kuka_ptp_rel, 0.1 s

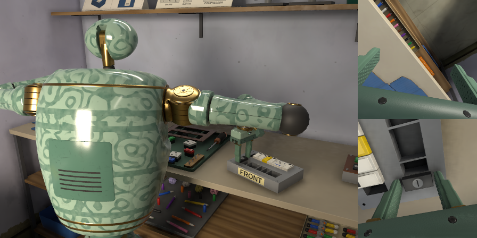R joints 124 100 -121 129 111 -98 10, 348 -430 60, 2 3 -100, -76 64 0, 50. L joints 83 74 -66 120 128 -119 107, 438 351 126, -1 0 -100, -37 93 0, 110. Torso joints 214. Base. Camera -815 -396 595, 93 18 -31, 18 -98 -2

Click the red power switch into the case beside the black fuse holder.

R: PTP_REL {A1 0.07, A2 0.06, A3 0.76, A4 0.13, A5 0.88, A6 -0.90, A7 0.38}
